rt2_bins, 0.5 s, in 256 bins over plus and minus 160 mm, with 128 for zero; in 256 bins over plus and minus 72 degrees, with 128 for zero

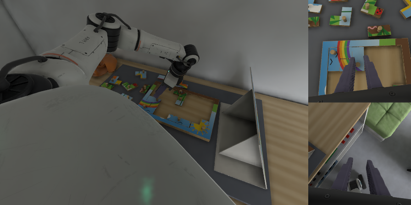R 360 -271 305, 22 -12 -97, -49 -87 0, 34. L 431 489 70, -27 38 -89, 81 59 0, 21. Base. Head 55 47. Camera 115 65 569, 39 56 -73, 82 -57 0

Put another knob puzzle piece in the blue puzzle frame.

0 128 128 128 128 128 128 187 183 170 136 128 129 57 187 128 128 128 128 128
